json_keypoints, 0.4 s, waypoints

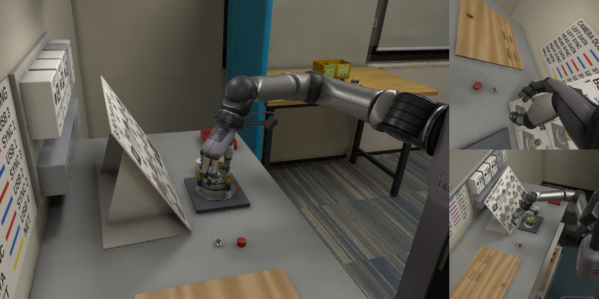R 470 -336 126, 1 0 -100, 93 36 1, 31, tips 12 17 104, 20 61 105, 5 61 105, -8 34 55. Base. Camera 872 263 546, -51 -74 -43, -83 56 4
{"arm": {"points": [469.5, -337.0, 245.7, 446.6, -345.6, 125.5, 493.9, -327.3, 125.9], "thumb": [12.4, 17.5, 103.9], "index": [20.1, 61.0, 104.9], "middle": [5.0, 60.6, 104.9], "ring": [-8.2, 33.6, 55.4]}, "base": [0.0, 0.0, 0.000]}

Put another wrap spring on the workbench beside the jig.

{"arm": {"points": [400.9, -448.9, 237.8, 377.0, -456.2, 117.7, 425.7, -442.1, 117.9], "thumb": [12.3, 17.3, 103.9], "index": [20.2, 61.4, 104.9], "ring": [-8.2, 33.6, 55.5]}, "base": [-0.1, 0.0, 0.000]}
